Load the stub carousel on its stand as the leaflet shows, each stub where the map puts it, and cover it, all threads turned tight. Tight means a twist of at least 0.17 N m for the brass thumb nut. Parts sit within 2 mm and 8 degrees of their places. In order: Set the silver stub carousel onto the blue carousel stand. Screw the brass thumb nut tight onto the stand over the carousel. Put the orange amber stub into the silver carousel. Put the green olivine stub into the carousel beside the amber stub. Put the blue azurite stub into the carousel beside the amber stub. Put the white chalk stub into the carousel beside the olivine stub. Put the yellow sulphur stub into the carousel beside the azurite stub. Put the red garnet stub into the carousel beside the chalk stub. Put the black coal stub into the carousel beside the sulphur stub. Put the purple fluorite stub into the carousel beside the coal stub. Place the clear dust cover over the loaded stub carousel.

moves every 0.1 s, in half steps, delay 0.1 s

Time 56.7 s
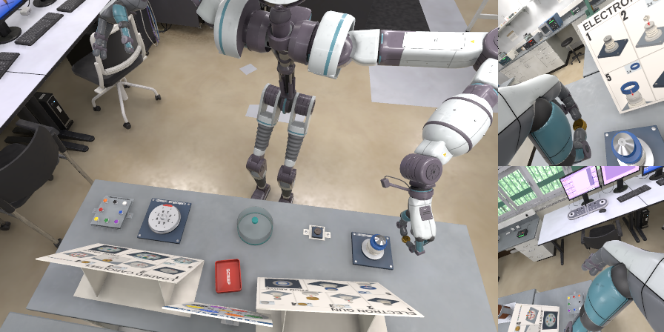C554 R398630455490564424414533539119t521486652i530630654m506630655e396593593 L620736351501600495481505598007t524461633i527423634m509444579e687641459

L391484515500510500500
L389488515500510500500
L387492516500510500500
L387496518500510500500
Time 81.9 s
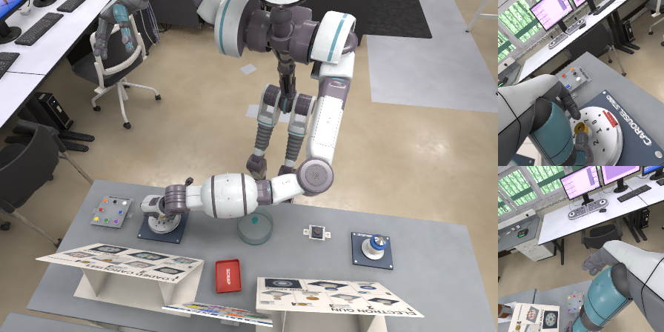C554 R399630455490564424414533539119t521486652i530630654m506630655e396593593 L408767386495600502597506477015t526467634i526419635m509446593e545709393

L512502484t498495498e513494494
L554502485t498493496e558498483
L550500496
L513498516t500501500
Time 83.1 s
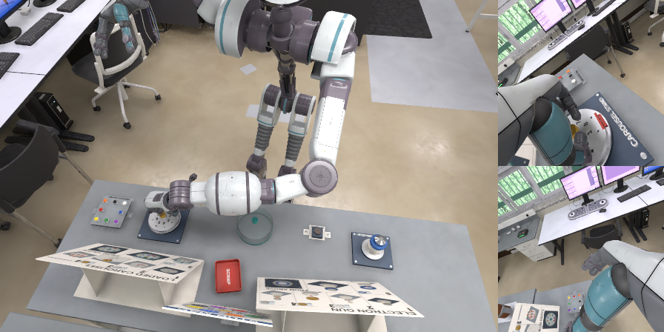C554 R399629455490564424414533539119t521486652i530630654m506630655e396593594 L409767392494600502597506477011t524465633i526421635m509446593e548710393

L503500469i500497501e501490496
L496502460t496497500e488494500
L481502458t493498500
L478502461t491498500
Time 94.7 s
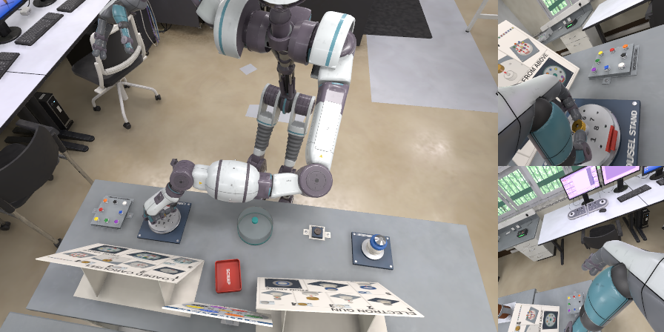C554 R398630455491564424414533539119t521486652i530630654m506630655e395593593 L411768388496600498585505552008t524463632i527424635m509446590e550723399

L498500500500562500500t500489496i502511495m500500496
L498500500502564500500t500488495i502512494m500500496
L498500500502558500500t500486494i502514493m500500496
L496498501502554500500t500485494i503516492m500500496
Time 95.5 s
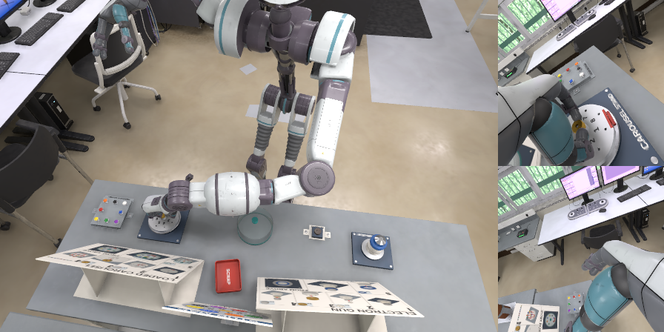C554 R398630455490564424414533539119t521486652i530630654m506630655e396593593 L410768388495600500599505484007t528462633i526425635m509446580e550714394

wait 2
Lt497484493i503516492
Lt498493497i501507497
Lt500501500i500499500
hold
Lt500501500
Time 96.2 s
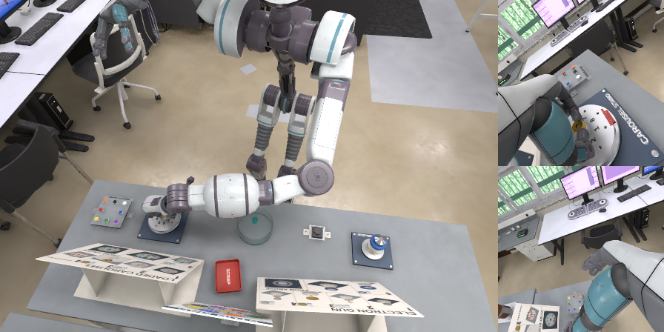C554 R398630455491564424414533539119t521486652i530630654m506630655e395593593 L410768388495600501598505479009t530463633i526424635m509444579e549713394

Lt499501500i500499500
Lt499502500i499498500
Lt498505501i499494500m500501502
L500500500t496505501m500501507
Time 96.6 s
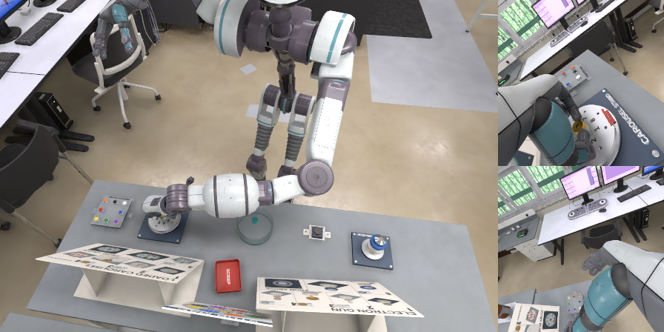C554 R398630455491564424414533539119t521486652i530630654m506630655e395593593 L410768388495600501598505479012t529465633i526422636m509444579e549713394

Lt496502500m500500507
Lt497499499m500500507
Lt498497499m500500507
Lm500501506
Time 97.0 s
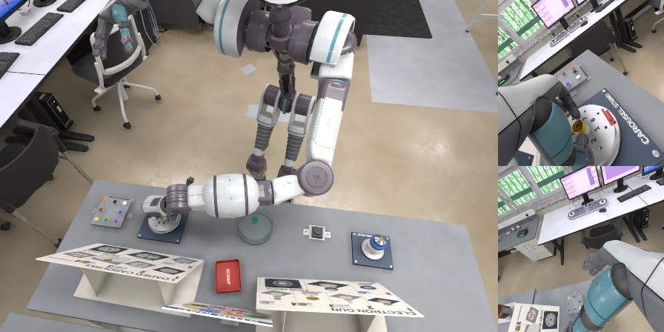C554 R398630455491564424414533539119t521486652i530630654m506630655e395593593 L410768388495600501598505479017t525468633i526418636m509445587e549713394

hold
hold
hold
Ri498500500m500488500
Ri495500500m500458491
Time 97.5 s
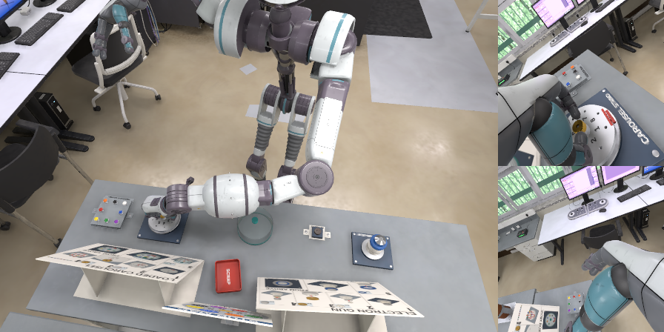C554 R398630455491564424414533539119t521486652i530630654m506630655e395593593 L410768388495600501598505479015t524466633i526418636m509446592e549713394

Ri493500499m501433464
Ri494500499m503442446 Lm500500501
Rm501469455
Rm500492479
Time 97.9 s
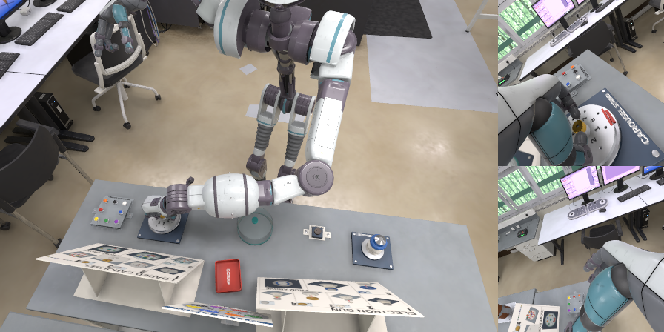C554 R398630455491564424414533539089t521486652i524629653m507563620e395593593 L410768388495600501598505479015t524466633i526418636m509446592e549713394

Rm501497491
Rm501500494
Rm501500495
hold
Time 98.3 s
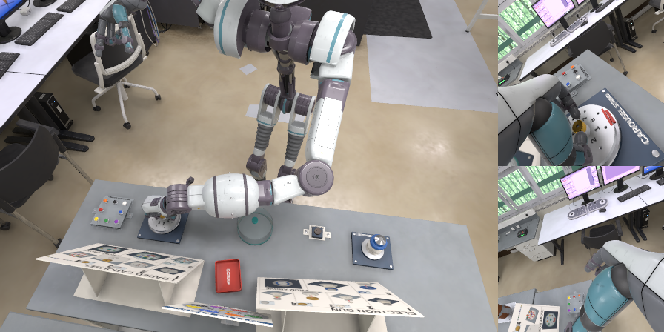C554 R398630455491564424414533539085t521486652i522629653m508554595e395593593 L410768388495600501598505479014t524466633i526418636m509446593e549713394

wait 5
R500502500500500498500
R502504498497500492500
R501510496494502487500e495512505
R503514493491502479500e495514509
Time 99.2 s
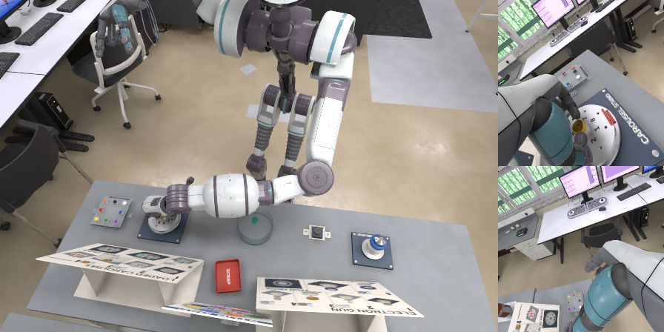C554 R398630455492564423415536538085t521486652i522629653m509554593e395594594 L410768388495600501598505479014t524466633i526418636m509446593e549713394

R505516491487502472500e492520511
R508516489484504464500e486528514
R510520484481504456500e484534513
R511518480478506451500e480542515
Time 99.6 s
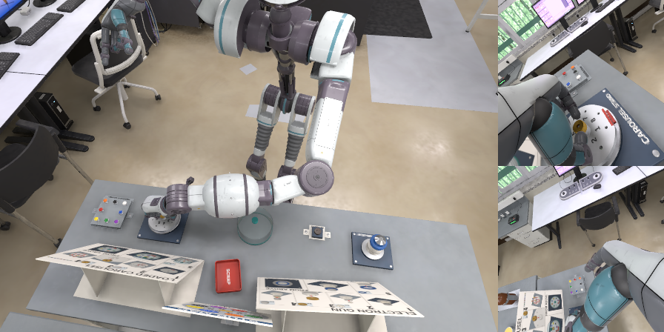C554 R400633453502557418425555536085t521486652i522629653m509554593e393598596 L410768388495600501598505479014t524466633i526418636m509446593e549713394

R513512478475508443500e478546516
R514508475472510436500e476552516
R514500472469512430500e474558514
R511492468468514422500e471566511
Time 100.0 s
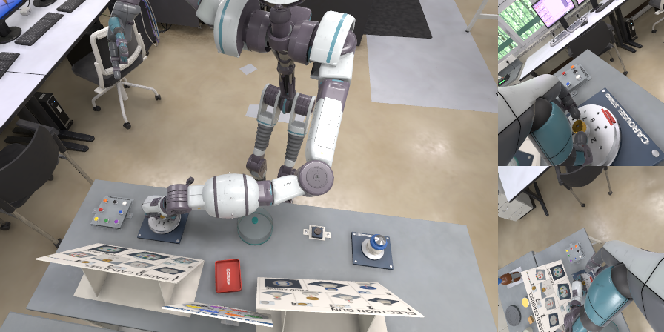C554 R404635447516537409456586527085t521486652i522629653m509554593e389607599 L410768388495600501598505479014t524466633i526418636m509446593e549713394

R505482465469516416500e471570507
R494472462468520410500e468576503
R484466460467522404500e467580499
R469460458468524398500e467582495
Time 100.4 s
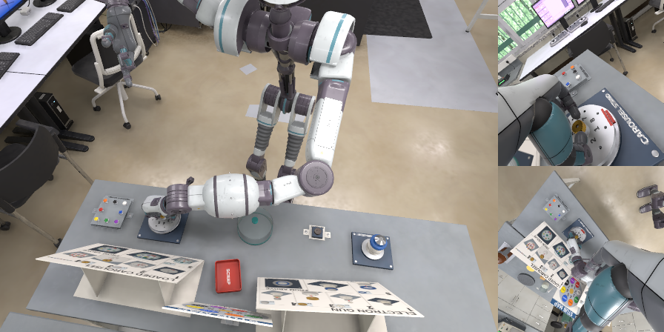C554 R405630440516505401516599507085t521486652i522629653m509554593e383620600 L410768388495600501598505479014t524466633i526418636m509446593e549713394

R451462459471526393500e466586489
R435466458473526391500e465588483
R416476456474528387500e466590477
R402492453480528384500e467586469
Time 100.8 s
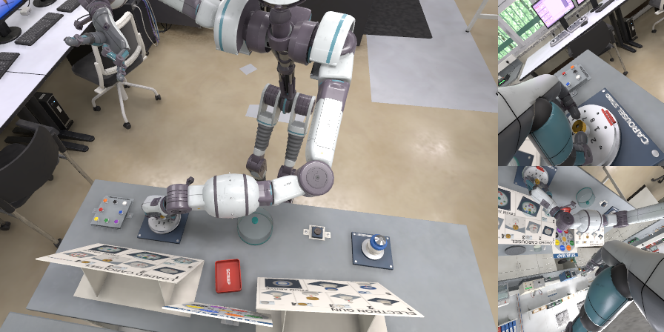C554 R395621431490481402578559480085t521486652i522629653m509554593e377636598 L410768388495600501598505479014t524466633i526418636m509446593e549713394

R393512450484528383500e468586463
R388534447488530382500
R390560444492530382500
R394586442496532383500
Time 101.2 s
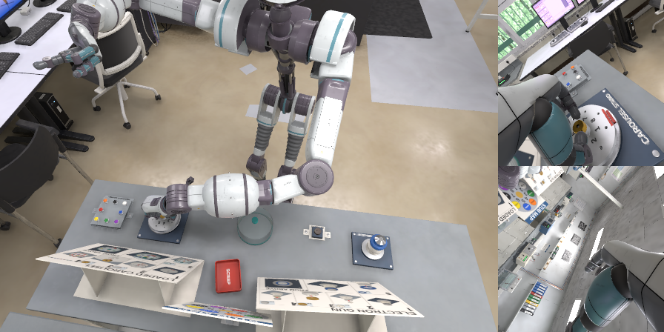C554 R372623421457495410589479459085t521486652i522629653m509554593e370652591 L410768388495600501598505479015t524466633i526418636m509446593e549713394

R404604440501532391500
R418624442507532400500e480562436
R433636450512534411500e483550442
R449642461516536423500e487540443
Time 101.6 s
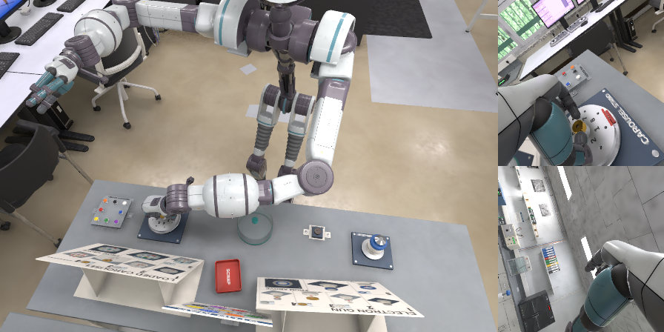C554 R351646410451536421537426443085t521486652i522629653m509554593e366666580 L410768388495600501598505479015t524466633i526418636m509446593e549713395

R463648473520536432500e490538449
R474642486523536442500e493528453
R485648494527536449500e493528455
R496638501527534453500e493524457
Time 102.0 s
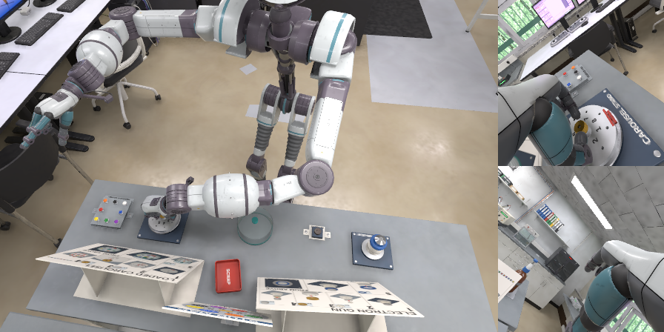C554 R342678404461570440482430430085t521486652i522629653m509554593e364674569 L410768388495600501598505479015t524466633i526418636m509446593e549713394

R507632505530530457500e495524456
R512622512531528463500e496518460
R519606515528526469500e496514464
R521596521526524474500e497512468
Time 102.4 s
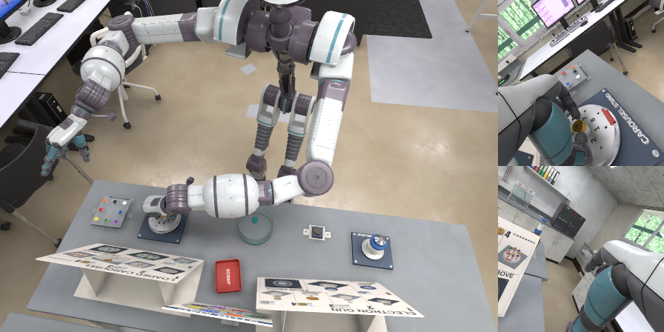C554 R343706406476590463448456427085t521486652i522629653m509554593e362678561 L410768388495600501598505479015t524466633i526418636m509446593e549713394

R521582521527520478500e499516466
R518568522525518480500e500512472
R517560520522516484500e500512472
R515548520519514489500e499506480
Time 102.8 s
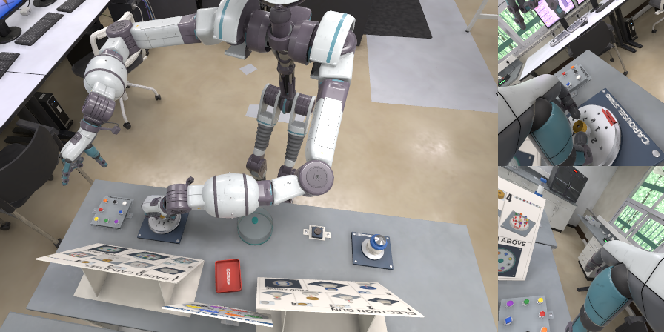C554 R348725411489598483431480430085t521486652i522629653m509554593e362681555 L410768388495600501598505479015t524466633i526418636m509446593e549713394

R515538516515510492500e500504484
R510526513511508494500
R508518511509506495500
R503512508
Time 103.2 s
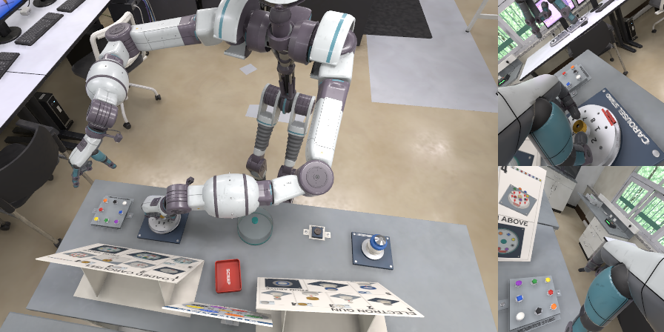C554 R351734415495600495424493435085t521486652i522629653m509554593e362682551 L410768388495600501598505479015t524466633i526418636m509446593e549713394

hold
hold
hold
hold
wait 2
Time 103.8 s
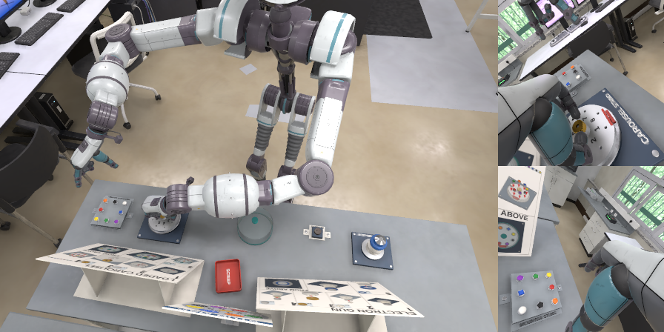C554 R352735416496600496424495435085t521486652i522629653m509554593e362682551 L410768388495600501598505479015t524466633i526418636m509446593e549713394

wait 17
R500508498t500502500i500491502 L500480500
R497514496t500505501i500488502 L504456497
R497518496t500508501i500486501 L518432485498492498500
R497518496t500509501i500489500 L538426470496482499500
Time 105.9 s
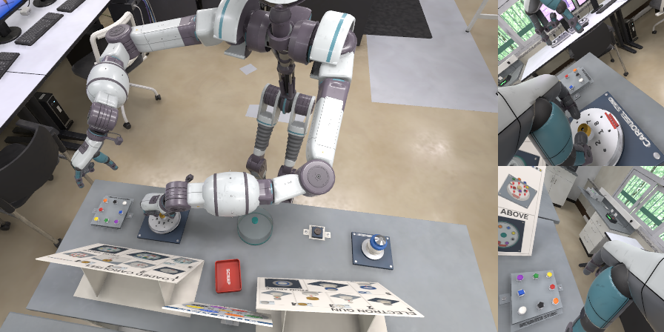C554 R351737415496600496424495435076t522490653i522619654m509554593e362683551 L410762387495600501598505480015t524466633i526418636m509446593e549711393

R497518496t500510500i500490500 L561434450496474499500
R497518496t500510500i500490498 L577450437494466499500
R497520496t500511500i500489493 L584460430494462501500e590476478
R497522494t499511500i501489487 L585462432492462503500e590478482
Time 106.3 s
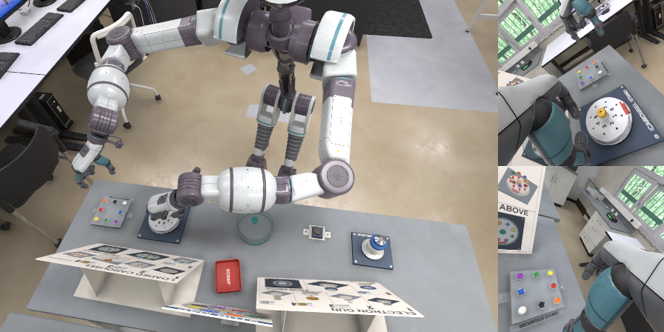C554 R350741415496600496424495435056t522503653i522604653m509554593e362684550 L424749376496600496600504501015t524466633i526417636m509446593e562705388

R495524495t500510497i502491484 L587466436492464503500e590486490
R493526495t501510490i503491488 L587466438491464505500e588490496
R493526495t503511483i502491494 L592470439491464505500e590494504
R495528495t502509483i501490498 L594476441489464508500e590500508
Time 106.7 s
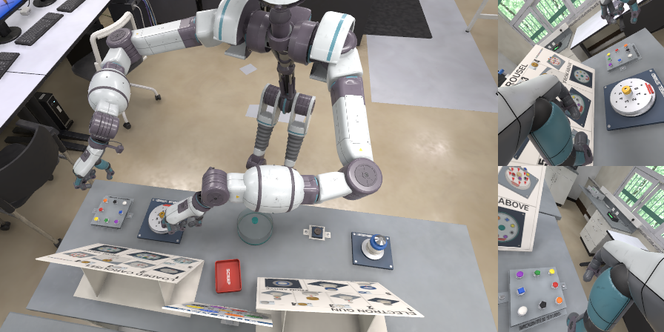C554 R349746413496600496424495435035t523517647i525591636m509554593e363686549 L442742362494599489596509527015t524466633i526417636m509446593e581702386

R495526495t501509490i501495500 L596478442488464512500e593504514
R495530495t500509496i501495500 L597486446488464512500e594510522
R495526495t500509499 L598490450486466514500e595514528
R495526495t500507499i500498500 L598496456484468517500e597518536
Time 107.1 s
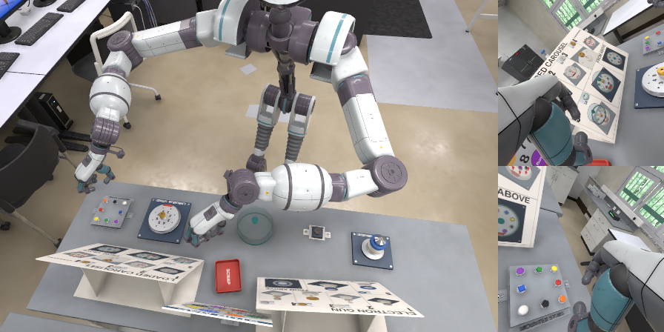C554 R348752412496600496424495435019t524529634i526582635m509554593e363689548 L462737350490597479584520550015t524466633i526417636m509446593e601703389

R495530497t500502500 L601508462483470519500e600528543
R495524495t500501500 L602508466481472521500e599530551
R497528496 L602520476479476523500e601534561
R497526496t500501499i500496499m500500499 L601522484478478526500e598536572
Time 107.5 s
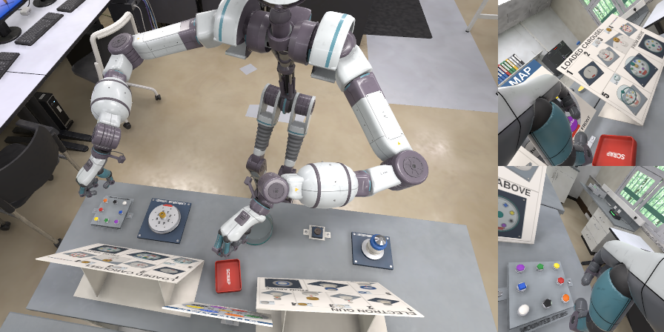C554 R347758411496600496424495435014t524533633i526581635m509554593e364691546 L484738341482592464568538563015t524466633i526417636m509446593e622707398

R496524499502500502500t500501500i500499500m500500499 L598520495478482528500e597534578
R498522498t500502500i500499500 L594514508478486530500e596530584
R500520498t500501500i500502500m500500501 L586502521476492530500e592520585
R498516498t500501500 L579488528476496530500e587496576
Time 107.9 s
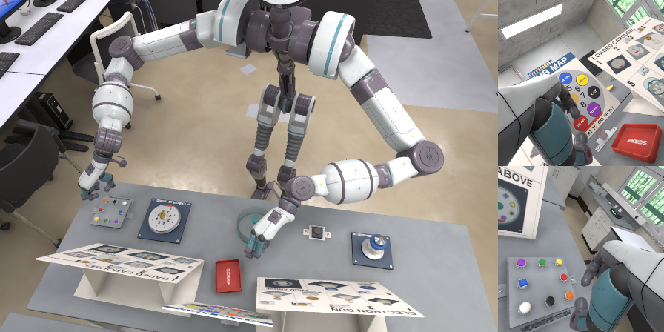C554 R347762411496600497424495435012t524535633i526580635m509554592e364693545 L503740341469580448550560563015t524466633i526417636m509446593e643714413

R498516500i500501500 L567482530480498525500e571494568
R498516500 L553482528483500521500
R498516500 L529490518490500514500
R500516500
